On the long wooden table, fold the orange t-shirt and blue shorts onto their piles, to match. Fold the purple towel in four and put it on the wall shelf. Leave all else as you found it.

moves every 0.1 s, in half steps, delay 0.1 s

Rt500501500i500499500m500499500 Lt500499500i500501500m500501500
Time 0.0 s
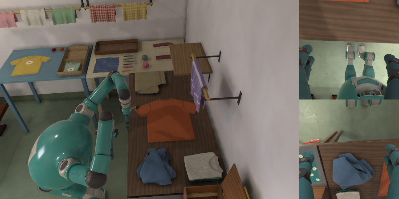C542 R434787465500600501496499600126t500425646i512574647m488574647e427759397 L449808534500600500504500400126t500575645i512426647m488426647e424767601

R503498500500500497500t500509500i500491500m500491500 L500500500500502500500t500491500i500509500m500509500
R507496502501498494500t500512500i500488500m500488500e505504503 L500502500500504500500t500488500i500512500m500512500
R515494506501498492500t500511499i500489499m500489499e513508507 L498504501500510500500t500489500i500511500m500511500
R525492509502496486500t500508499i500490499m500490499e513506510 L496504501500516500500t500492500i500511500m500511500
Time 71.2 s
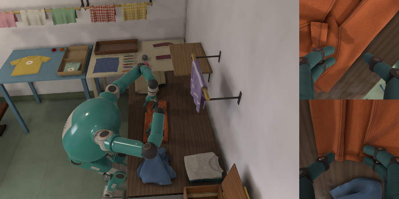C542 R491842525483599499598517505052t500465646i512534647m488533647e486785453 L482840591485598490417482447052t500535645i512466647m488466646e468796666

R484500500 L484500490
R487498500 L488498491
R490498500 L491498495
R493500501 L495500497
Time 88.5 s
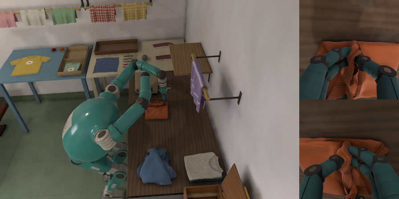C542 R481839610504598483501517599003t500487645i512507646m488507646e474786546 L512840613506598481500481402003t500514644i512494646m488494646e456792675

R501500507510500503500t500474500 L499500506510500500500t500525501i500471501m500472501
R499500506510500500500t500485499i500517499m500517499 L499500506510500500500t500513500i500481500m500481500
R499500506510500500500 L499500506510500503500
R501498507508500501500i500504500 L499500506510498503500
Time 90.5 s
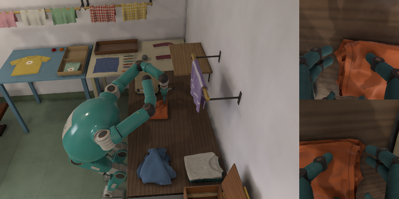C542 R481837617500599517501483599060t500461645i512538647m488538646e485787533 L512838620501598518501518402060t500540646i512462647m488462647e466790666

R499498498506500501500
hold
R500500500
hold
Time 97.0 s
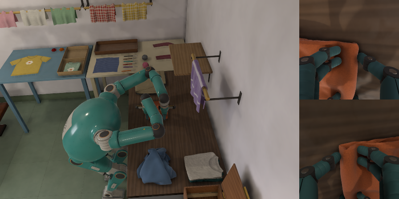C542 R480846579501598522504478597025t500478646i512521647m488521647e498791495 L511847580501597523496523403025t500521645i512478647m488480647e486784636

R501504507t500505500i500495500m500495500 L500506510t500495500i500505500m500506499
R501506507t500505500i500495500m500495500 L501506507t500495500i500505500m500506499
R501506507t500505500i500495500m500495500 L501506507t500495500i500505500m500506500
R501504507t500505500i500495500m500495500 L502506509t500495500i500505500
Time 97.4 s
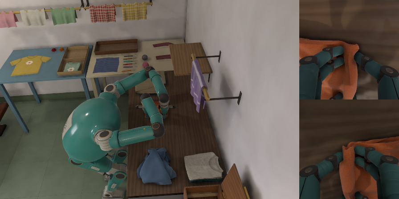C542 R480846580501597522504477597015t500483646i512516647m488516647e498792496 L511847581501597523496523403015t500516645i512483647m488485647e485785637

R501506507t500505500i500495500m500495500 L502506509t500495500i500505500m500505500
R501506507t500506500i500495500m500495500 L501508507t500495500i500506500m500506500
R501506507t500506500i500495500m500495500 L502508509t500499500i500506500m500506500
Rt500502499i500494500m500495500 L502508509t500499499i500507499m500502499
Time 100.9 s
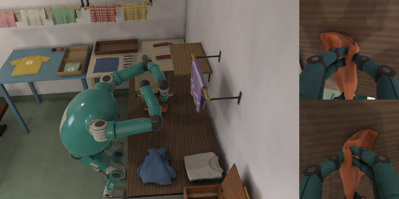C542 R481817582502597522504478597004t500486646i512508647m488508647e494776499 L512817583502597522496522403003t500512644i512492646m488491646e482767638

R500458500e492466499 L500458500e493462495
R500462500e490468500 L500462500e492466496
R500462500e487466500 L500460500e492462496
R500462500e486466498 L500462500e489460496
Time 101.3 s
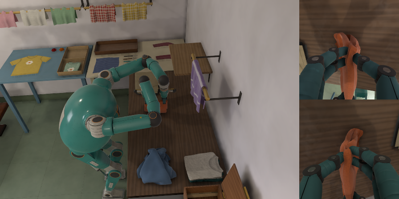C542 R481808582502597522504478597004t500486646i512508647m488508647e492768499 L512808583502597522496523403003t500512644i512492646m488491646e480759637

R500468500e486470498 L500472500e488464494
R500484500500500503500e487486500 L500488500e492480496
R500498500e494506502 L500500500500500503500e498500497
hold
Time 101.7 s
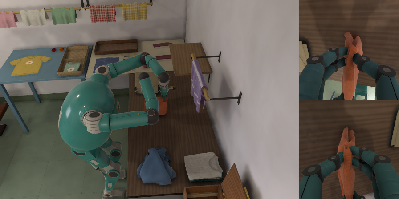C542 R481804582501597522504478597004t500486646i512508647m488508647e490765498 L511805583501597522496522403003t500512644i512492646m488491646e479754636

R500500500
L500494500
hold
hold
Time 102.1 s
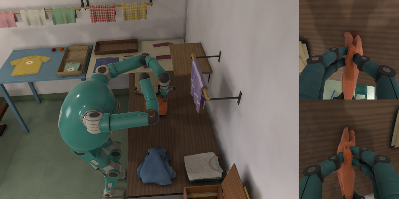C542 R481804582501597522504478597004t500486646i512508647m488508647e490766498 L512805583500597522496522403003t500512644i512492646m488491646e479755636

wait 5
R500496500 L500496500
R499494498498500501500 L500492500e499488498
R499488496497498500500 L500486497497498500500e496476501
R499482493497496500500 L499482496497496500500e494472502
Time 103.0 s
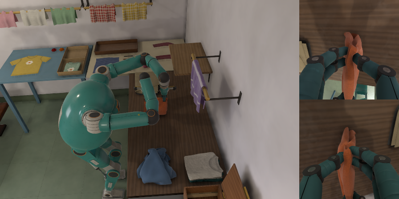C542 R481803582500598521504479598004t500486646i512508647m488508647e490764499 L512804583501597522496522403003t500512644i512492646m488491646e478752636

R498476491497496500500 L499476496497496500500e494468499
R499470488494494499500 L499470496496494501500e491464502
R500462487494492499500 L498462494493492501500e491466502
R499458486493492501500 L498458494492490499500i500511495e490466503
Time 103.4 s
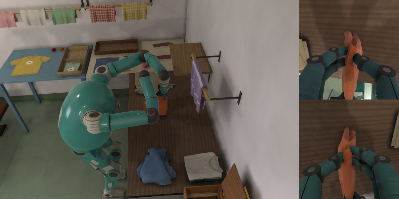C542 R480797580500598519500481598004t500486646i512508647m488508647e490760499 L511798582500598519500519402003t500512644i512492646m488491646e477745636

R501462482492490499500 L498460494492490499500e488462501
R502460480490488497500 L499460493492488499500
R501468479492486499500e495460494 L499468493492486499500
R503474478492484499500e494454489 L499474496492484499500
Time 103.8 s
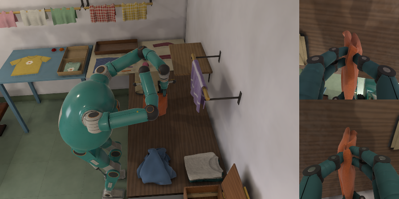C542 R480790576499599513493487599004t500486646i512508647m488508647e489756499 L511791581499599513507513401003t500512644i512492646m488491646e475739637

R504476476490482497500e494462489 L499476496493482498500
R504480476490482497500e494466489 L498480494493482498500
R504480476492480499500e493464485 L499478496493480498500
R504484476492480499500e495472487 L498482497492478499500
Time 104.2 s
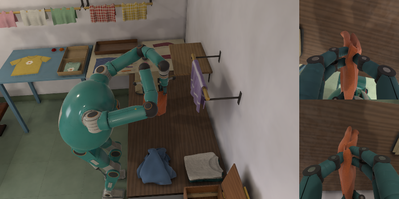C542 R481784570499600506478494597004t500486646i512507647m488508646e488745496 L511785579499600507522507403003t500512644i512492646m488491646e474737638

R506484475493478498500e494472482 L496482498493478498500
R506484475493478498500e492470483 L496486498493478498500
R506486475492476496500e492472483 L496486498493478498500
R507488477493476495500e492474483 L496488498495476497500
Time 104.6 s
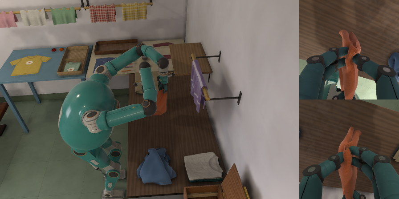C542 R482780565500600501462499593004t500486646i512507647m488508646e486739492 L510782578500600501538501407003t500512644i512492646m488491646e472735640

R508490478495476497500e491472482 L494488499495476497500
R508486478495476497500 L493486498493476495500
R508490478493476495500 L493490498495476497500
R511490479493476495500e495484487 L494490499495476497500
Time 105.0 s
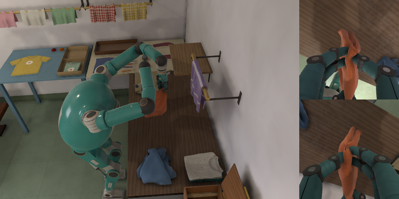C542 R484778560504600497446504584004t500487646i512507647m488508646e485735489 L509779578504600498554496416003t500512644i512493646m488491646e470734643

R511492479495476497500e489472483 L494492499493476495500
R510490480493476495500e489478483 L493492498493476495500
R508494481493478495500e496492488 L490494497495478497500
R509494483493478495500e497496487 L492494499496478495500
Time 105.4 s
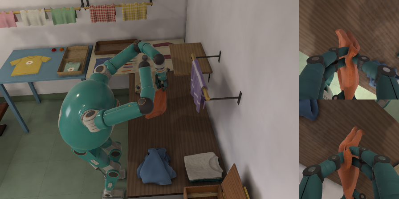C542 R486776556508600495433509574004t500487646i512507647m488508646e483731486 L508777578507600494566491426003t500511644i512493646m488491646e468732645

R512488483495478494500e491482482 L493488498495478494500
R511492481495478494500e486474483 L492492496495478494500
R509496483495478494500 L490494497495478494500
R510492484497478492500 L492492496497478492500
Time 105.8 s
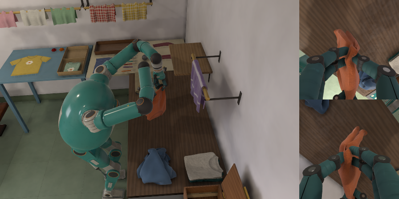C542 R488775552513599492423515562003t500487646i512507647m488508646e481728483 L506776577512599493577486438003t500511644i512493646m488491646e467731647

R512492486497478492500 L492492496497478492500
R513494485495478491500 L492494496497478492500
R515494486495478491500 L492494496497478492500
R513492487497478492500 L492494496497478492500
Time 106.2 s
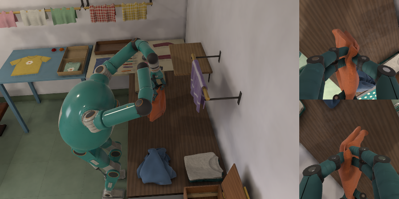C542 R491773548521597492414522546003t500487646i512507647m488508646e481728479 L504774576520598493586479454002t500511644i512493646m488491646e465729648

R513494487497478492500 L493494495495478491500
R516494488498478491500 L492494493495478491500
R514494489498480491500 L492494493498480491500
R514496489498480491500 L493494495499480493500
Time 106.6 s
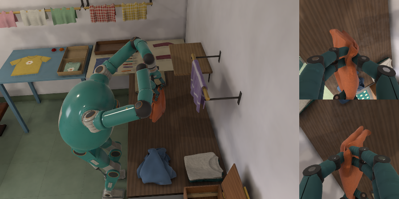C542 R494772545528596494409528531003t500487646i512507647m488508646e480728476 L503773575528596494591472469002t500511644i512493646m488491646e463727648

R514496489498478491500 L492496493498478491500
R515496490498478491500 L492496493498478491500
R514496492498480491500 L492498493499480493500
R514498492499480493500 L493498495499482493500
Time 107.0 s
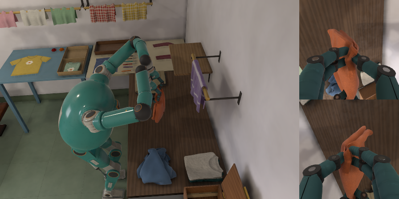C542 R498771543535594498407535516003t500487646i512507647m488508646e480729471 L501772574534594498593466484002t500511644i512493646m488491646e463724646

R512498493501482492500e494500482 L493498495499484493500
R511498494499486493500e494498482 L495498494499484493500
R509498495501488494500 L496498495501486494500e499486488
R508498497501490494500 L498498497501490494500
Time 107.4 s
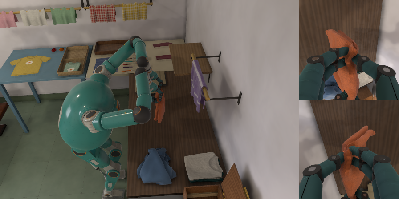C542 R500771542539592502408539505003t500487646i512507647m488508646e479730468 L500772573539592502592461495002t500511644i512493646m488491646e463723644

R506500498500492497500 L498500497499492496500
R504502499500492497500 L496502498500494497500
R504500499 L499500498502496499500
L500498500502496499500
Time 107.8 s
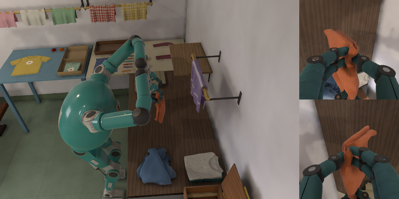C542 R502771541542591505409542499003t500487646i512507647m488508646e478730466 L500772572542591505591458501002t500511644i512493646m488491646e463721642

R500500500500498500500 L500500500
R500500500
L500500500
hold
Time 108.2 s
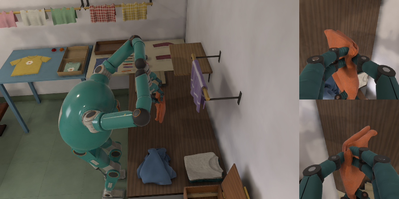C542 R502771541542591506409542498003t500487646i512507647m488508646e478731465 L500772572542591506591458502002t500511644i512493646m488491646e463721642

hold
hold
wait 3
B500498500
B500493500
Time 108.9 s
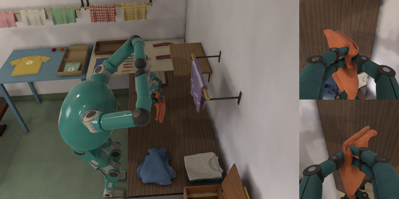C542 R502771541542591505409542498003t500487646i512507647m488508646e478730465 L500772572542591506591458502002t500511644i512493646m488491646e463721641

B501487500
B502481500
B502476500
B502472500
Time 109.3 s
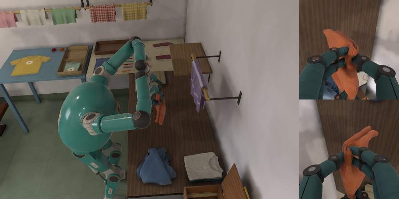C542 R503771534542591505409542498003t500487646i512507647m488508646e479730458 L501772565542591506591458502002t500511644i512493646m488491646e464721634

B502469500
B503466500
B503465500
B503465500
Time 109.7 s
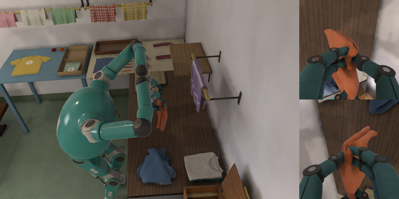C542 R505771519542591506409542498003t500487646i512507647m488508646e481730443 L502771550542591506591458502002t500511644i512493646m488491646e466721620

B503465500
B503466500
B502469500
B502472500
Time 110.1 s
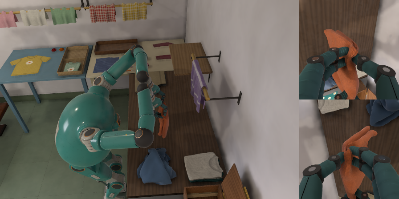C542 R507771504542591506409542498003t500487646i512507647m488508646e483730429 L504772535542591506591458502002t500511644i512493646m488491646e468721605

B502476500
B502480500
B501486499
B500492499
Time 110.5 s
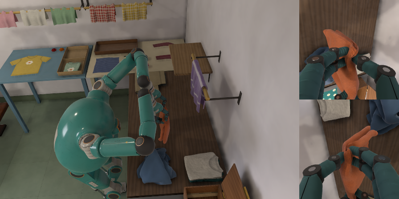C542 R508771495542591506409542498003t500487646i512507647m488508646e484731420 L506772526542591506591458502002t500511644i512493646m488491646e469721596

hold
B500499501
hold
B501498500
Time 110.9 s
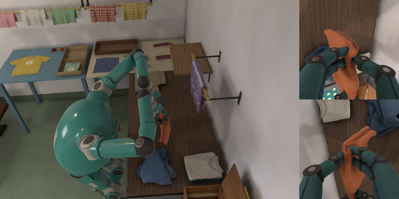C542 R507771495542591505409542498003t500487646i512507647m488508646e484730419 L505771526542591506591458502002t500511644i512493646m488491646e469721595

B501496499
B500495500
B500494500
B500494500
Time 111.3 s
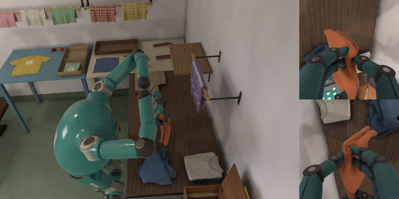C542 R508771493542591505409542498003t500487646i512507647m488508646e484730417 L506772524542591506591458502002t500511644i512493646m488491646e469721593

B501493500
B501493500
B501492500
B500491500
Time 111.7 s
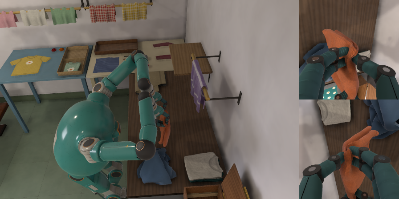C542 R508771490542591505409542498003t500487646i512507647m488508646e485730414 L506772521542591506591458502002t500511644i512493646m488491646e470721590

B500491500
B501490500
B501490500
B501490500
